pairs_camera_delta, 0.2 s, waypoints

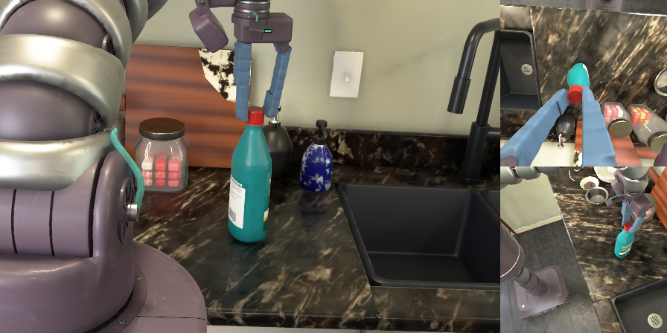R -8 -101 1213, -6 91 41, -97 6 -26, 34. Camera 654, 6 -91 -40

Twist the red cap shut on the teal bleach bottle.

position x=-1 y=+1 z=-1 rotation rx=-0.1 ry=+0.0 rz=+0.0 grip=+18
